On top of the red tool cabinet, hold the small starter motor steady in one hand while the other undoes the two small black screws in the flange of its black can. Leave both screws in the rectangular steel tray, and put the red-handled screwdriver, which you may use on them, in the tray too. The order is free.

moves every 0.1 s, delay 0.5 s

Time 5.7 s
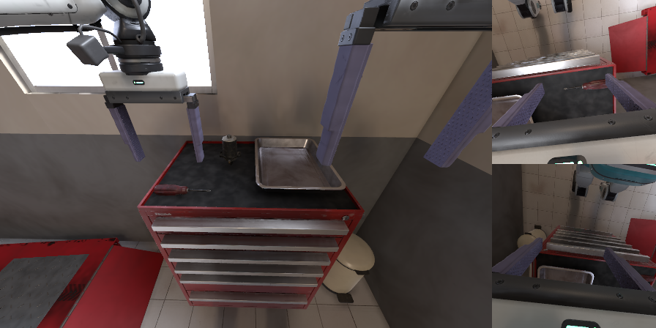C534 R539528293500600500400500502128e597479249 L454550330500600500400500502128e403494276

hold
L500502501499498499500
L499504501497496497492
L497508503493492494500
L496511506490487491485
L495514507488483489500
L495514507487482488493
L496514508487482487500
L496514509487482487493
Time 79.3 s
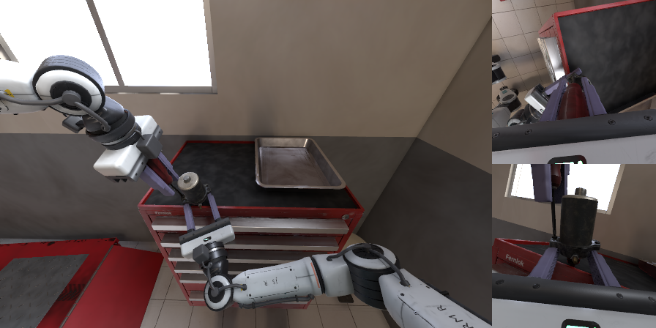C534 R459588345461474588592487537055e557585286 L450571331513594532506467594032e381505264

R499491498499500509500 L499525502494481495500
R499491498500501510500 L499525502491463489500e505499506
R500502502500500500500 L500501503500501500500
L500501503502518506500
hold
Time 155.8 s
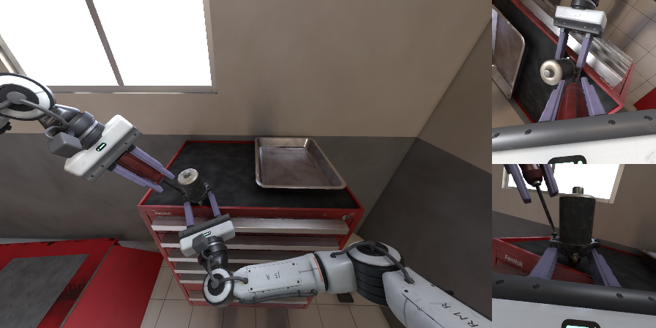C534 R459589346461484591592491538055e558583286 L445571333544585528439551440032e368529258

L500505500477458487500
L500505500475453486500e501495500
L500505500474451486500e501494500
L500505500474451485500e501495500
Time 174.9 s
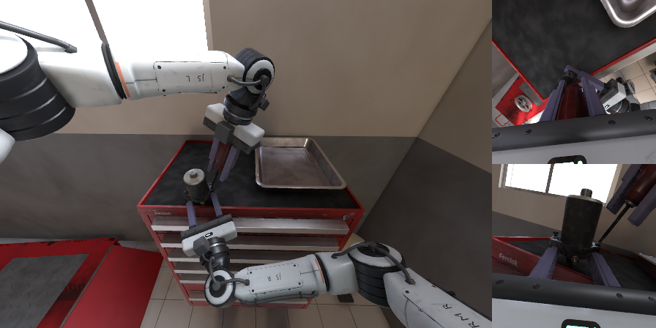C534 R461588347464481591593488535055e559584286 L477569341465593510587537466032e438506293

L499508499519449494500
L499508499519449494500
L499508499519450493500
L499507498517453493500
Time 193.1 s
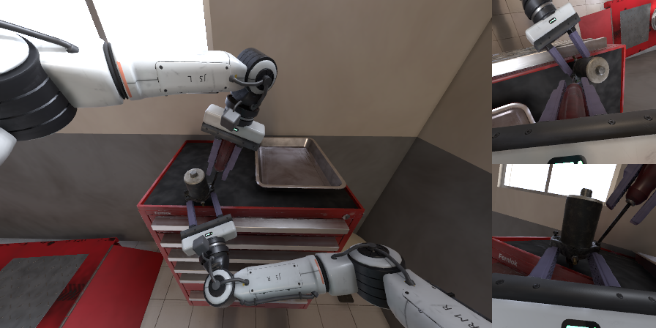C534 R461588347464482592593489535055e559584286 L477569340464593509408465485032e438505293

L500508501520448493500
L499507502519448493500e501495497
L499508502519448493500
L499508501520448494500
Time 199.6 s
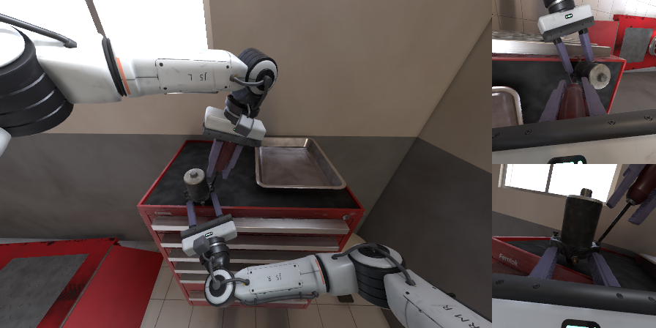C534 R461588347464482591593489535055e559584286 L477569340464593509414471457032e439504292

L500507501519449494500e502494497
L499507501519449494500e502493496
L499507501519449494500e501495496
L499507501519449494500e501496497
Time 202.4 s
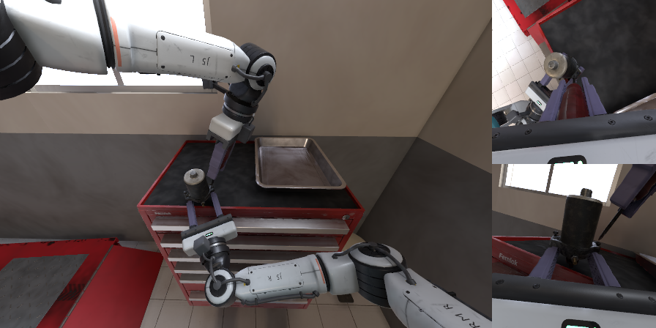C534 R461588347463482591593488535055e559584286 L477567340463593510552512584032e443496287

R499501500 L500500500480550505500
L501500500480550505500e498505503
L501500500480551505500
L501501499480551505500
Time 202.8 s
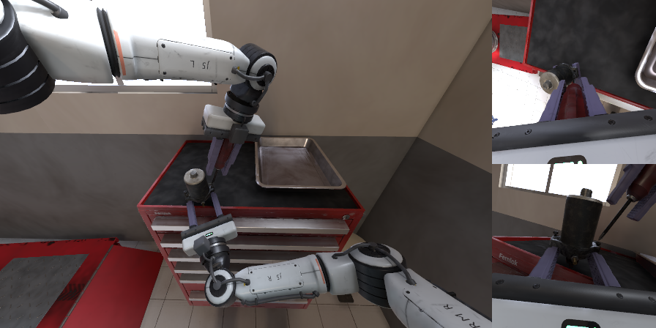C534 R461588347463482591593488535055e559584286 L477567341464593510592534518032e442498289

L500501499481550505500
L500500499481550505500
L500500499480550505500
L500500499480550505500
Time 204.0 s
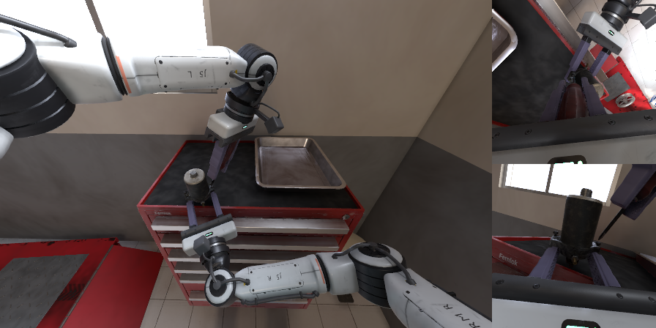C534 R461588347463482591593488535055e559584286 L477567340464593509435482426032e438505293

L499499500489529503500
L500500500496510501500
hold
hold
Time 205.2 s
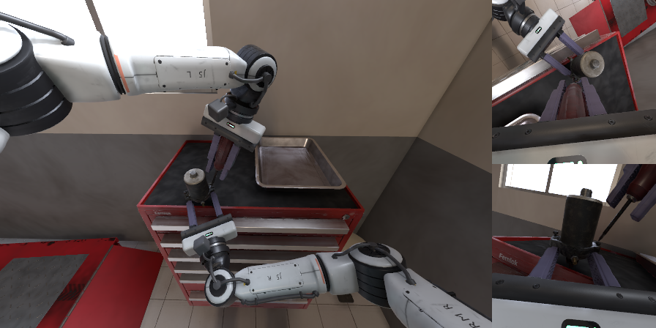C534 R461588347463482591593488535055e559584286 L477568340464593509413463531032e438505293

L500508501513467495500e498497498
L500509501517455494500e499495497
L500508501519449493500
L500508502520448493500
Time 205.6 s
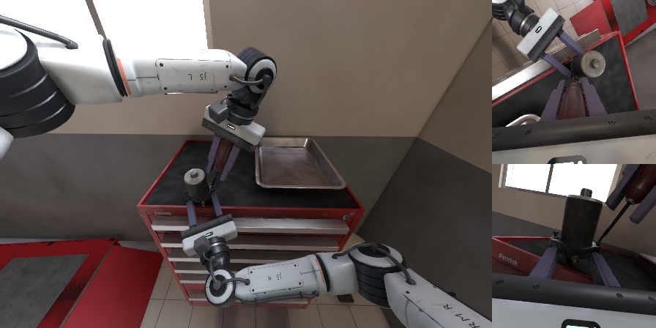C534 R461588347463482591593489535055e559584286 L477568340464593509411463526032e438505293

L500508502520448493500
L500508502520448494500
L500508502520448494500
L499508502520448493500e501493496
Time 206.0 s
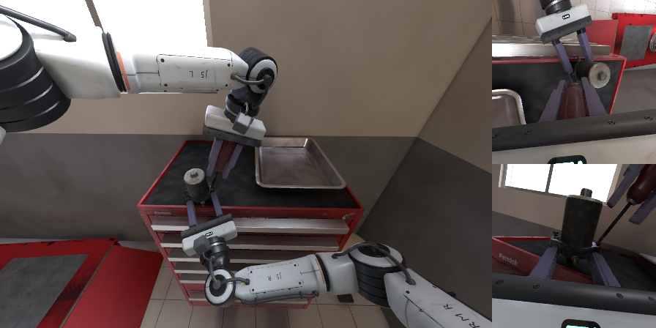C534 R461588347463482591593489535055e559584286 L477569340464593509413470461032e440502292

L499508502520448493500
L499508502520448493500
L499508502520448494500
L498508502520448494500
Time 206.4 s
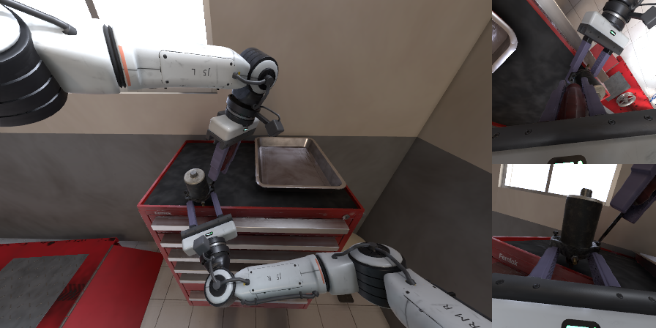C534 R461588347464482591593489535055e559584286 L478569340463593509467496406032e441501290

L498508502520448494500e503494495
L498508502520448494500e504493494
L498508501520448494500e501496497
L498508501520449494500e496500500
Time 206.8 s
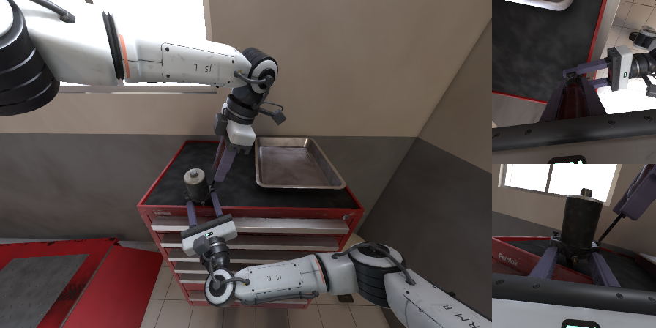C534 R461588347464482591593489535055e559584286 L478569341464593509543525414032e444498288

L497508501520449493500e496499500
L497508501520448493500e495501501
L498508500520447494500e496502502
L498508500520448494500e495502503
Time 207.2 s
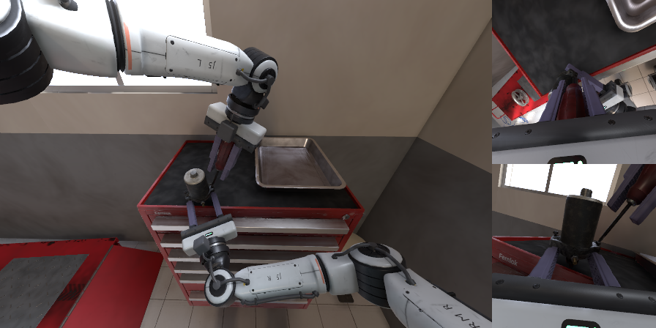C534 R461588347464482591593489535055e559584286 L477568341463593509590538480032e446495286

L498508500520448494500e497500501
L498508499520448494500e496501502
L499508499520448494500e497501501
R500495500 L499507499518452494500e500498498
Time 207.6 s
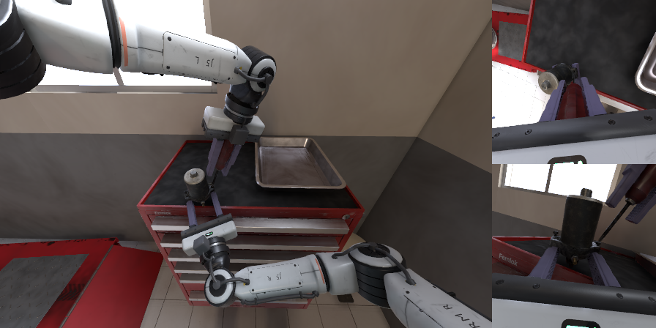C534 R461588347463482591593489535055e559584286 L477568341464593509577524559032e446494286

R499498500501500499500 L499504500511470496500
R499501500 L499500500
R499501500500500499500 L500497500498506500500
L500496500493519502500
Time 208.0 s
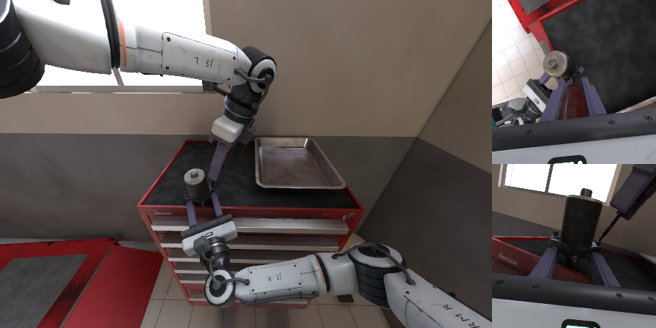C534 R461588347464482591593489535055e559584286 L477568340463593509512495599032e445494285

L500498500487533503500
L500499501483545504500
L500500501481550505500
L500500500481551506500
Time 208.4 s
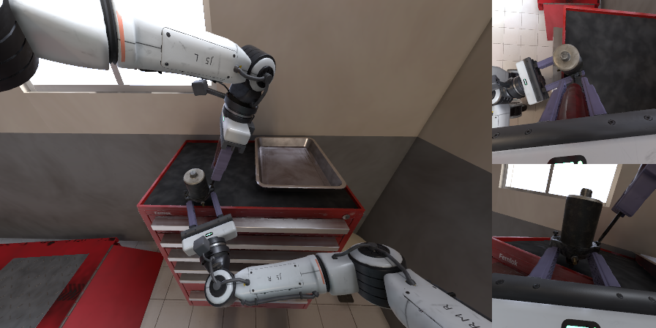C534 R461587346463482591593488535055e559584286 L477567340464593509490487599032e446493284

L501500501480551505500
L501500501480551505500e499504503
L501500501480551505500
L501500500481551505500
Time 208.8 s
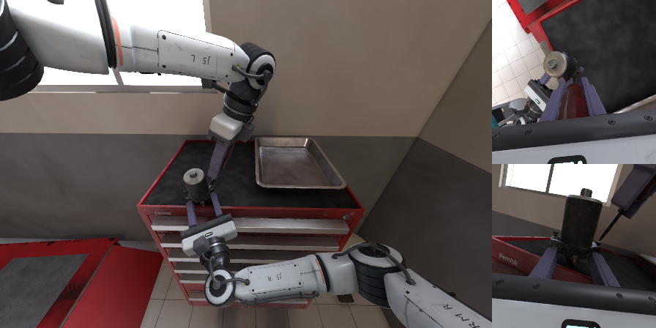C534 R461588347463482591593488535055e559584286 L477567340464593509550511586032e443496287

L501500500481551505500e498504503
L501500499480551505500
L501500499480551505500
R500501500 L500501500480551505500
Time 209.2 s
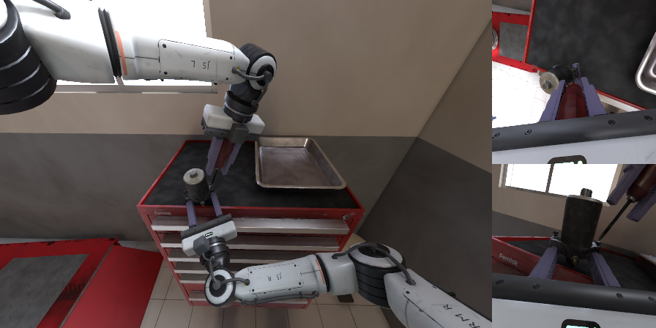C534 R461588347463482591593488535055e559584286 L477567341464593509592534520032e442498289

L501501499480551506500
L501500499480551506500
L500500499480551505500
L500500499480550505500e497503502
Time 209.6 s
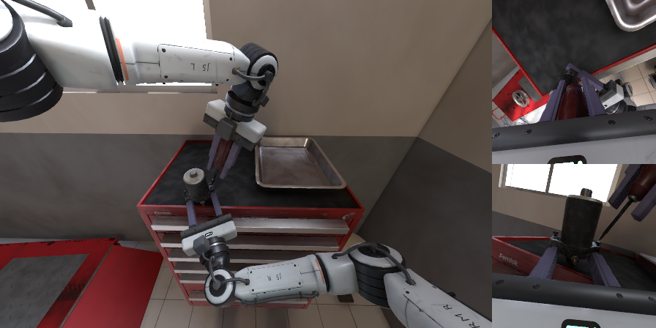C534 R461588347463482591593488535055e559584286 L477567341464593510573535441032e441500290

L500500499480550505500
L500500499480551505500
L499500499480551505500
L499499499480551505500e500498499
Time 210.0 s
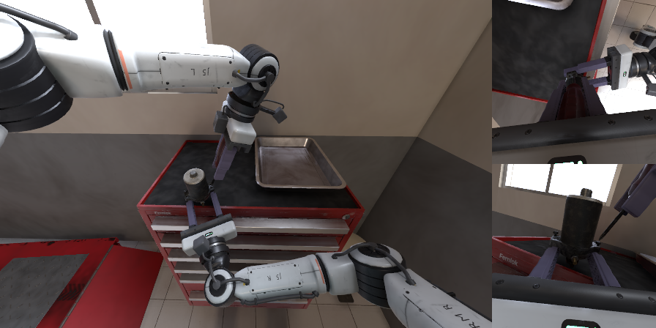C534 R461588347463482591593488535055e559584286 L478567340464593510506513401032e439504292

L499499499480551506500e501495497
L499499500480551506500
L499500500480551505500
L499500500481547504500
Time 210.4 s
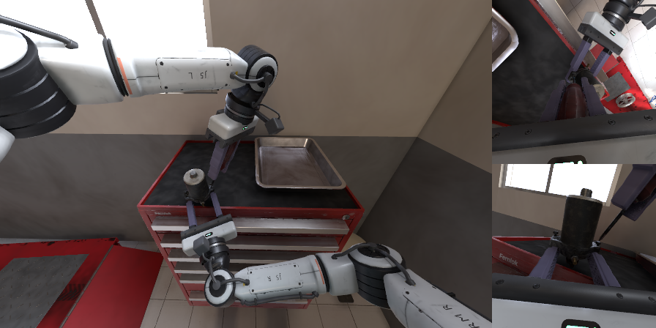C534 R461588347463482591593488535055e559584286 L478568340464593509435483426032e438506293

L499500500489530503500
hold
hold
L500500501500500500500
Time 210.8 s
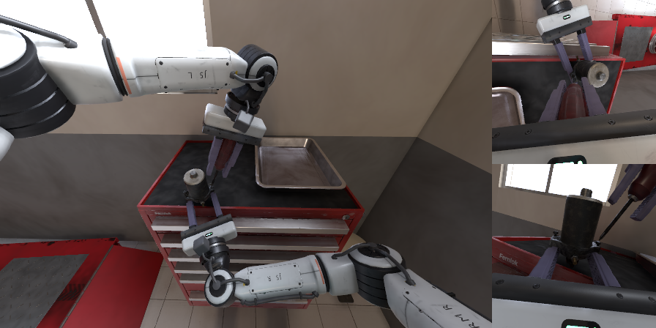C534 R461588347463482591593488535055e559584286 L477567340464593509407464500032e438506293

hold
L500500500
hold
L500500500499500500500
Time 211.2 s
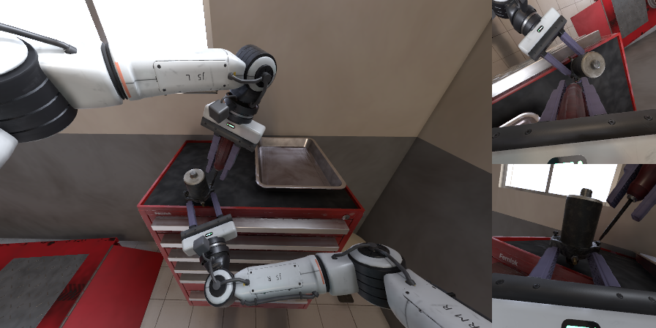C534 R461588347463482591593488535055e559584286 L477568340464593510411463528032e437507294

hold
L500502500
L500503500
R500498500501500499500 L499506500
R500495500502500498500 L500508500500499499500e497500499
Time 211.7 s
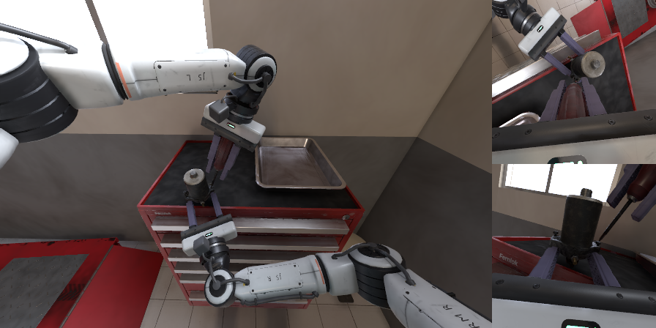C534 R461588347463482591593488535055e559584286 L477568340464593509412463528032e437507294

R500494500502501498500 L500508500503491498500
L500508501507481496500
L500508501512467495500
L500508501517455494500
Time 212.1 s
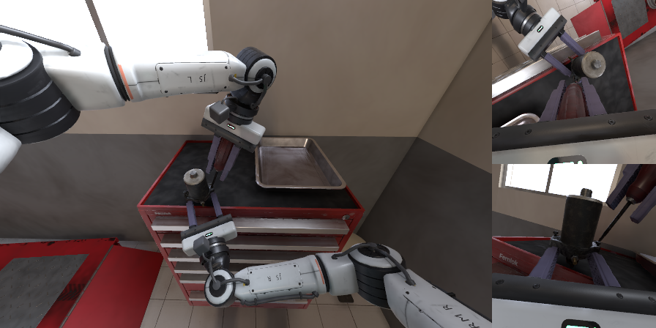C534 R461588347463482591593489535055e559584286 L477568340464593509412462528032e438507294

L501509501519450494500
R500494500 L500508501519449493500
L500508501519449493500e500495498
L500508502519448493500
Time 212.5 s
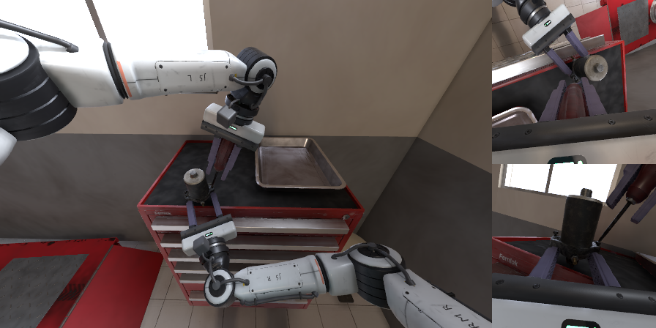C534 R461588347464482591593489535055e559584286 L477568340464593509407464497032e438506293

L500508502520448494500
L500508502520449494500
L499508502520449493500
L499508502520448493500e500495497
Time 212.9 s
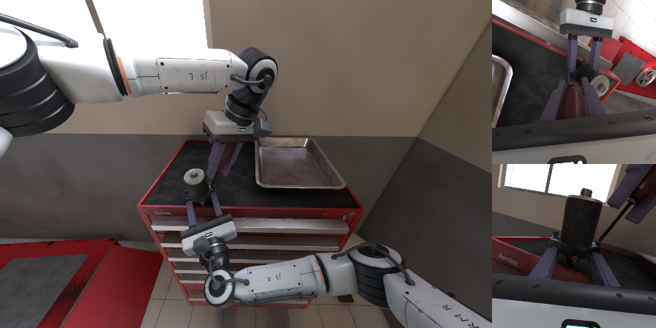C534 R461588347464482591593489535055e559584286 L478568340464593509436483425032e439504292

L499508502520448493500e502494496
L499508502520449494500e501495497
L498508501519449494500e501495497
L498508501519449493500
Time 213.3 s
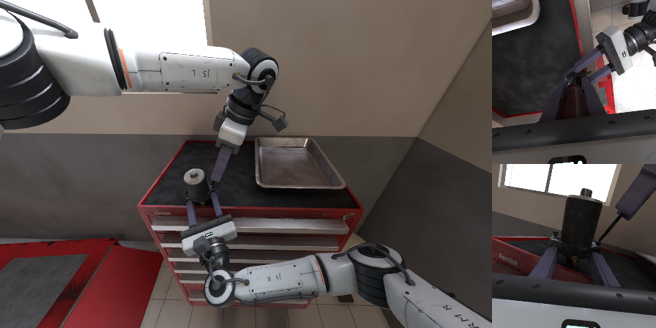C534 R461588347464482591593489535055e559584286 L478569340464593509507513401032e440502291

L498508501520448494500
L498508501520448494500
L498508501520449494500
L497508500520449494500
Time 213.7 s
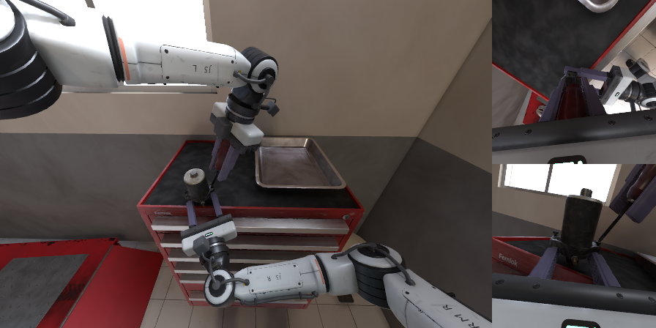C534 R461588347464482591593489535055e559584286 L478568341464593509574535442032e443498289

L498508500520448494500e499498499
L498508500519448494500e499500500
L498508499519449494500e498501500
L498508499519449494500e497501501
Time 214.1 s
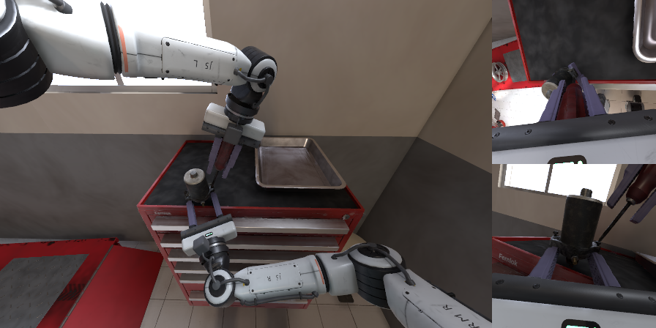C534 R461588347464482591593489535055e559584286 L477568341464593509592534522032e444495287

L498508499519448494500
R500495500 L499507499518451494500
R499498500501500499500 L499504499512470497500
R499501500500500499500 L499500499504491499500
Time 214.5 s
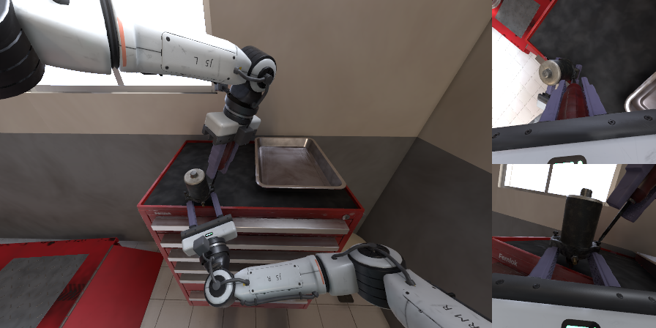C534 R461588347464482591593489535055e559584286 L477568341464593509549510587032e445494285

L500497500497507501500
L500496500493518502500
L500498500487533503500
L500499500482545504500
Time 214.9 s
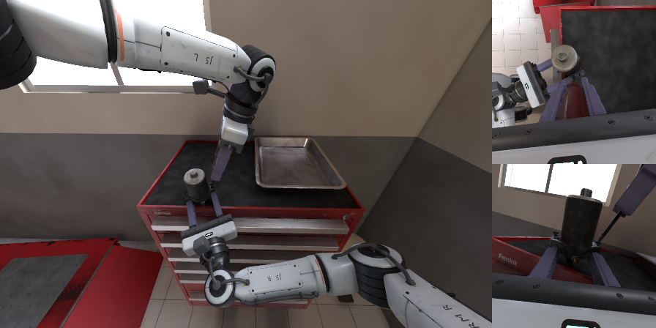C534 R461588347464482591593488535055e559584286 L477568340464593509487485598032e447492284

L500500501481550505500
L501500501481551505500
L501500501481551505500
L501500501480550505500
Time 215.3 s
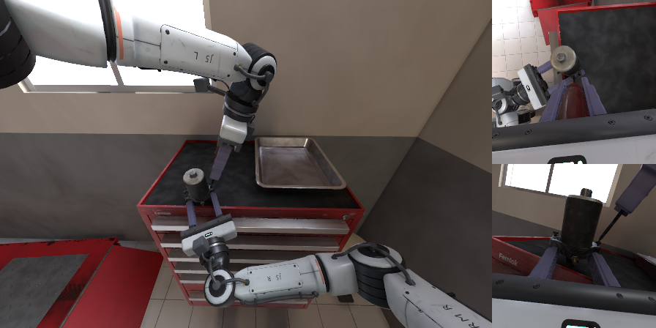C534 R461588347463482591593488535055e559584286 L477567340464593509515496599032e445493285

L501500500480550506500e500503502
L501500500481551505500
L501500500480552505500
L500501500480551505500
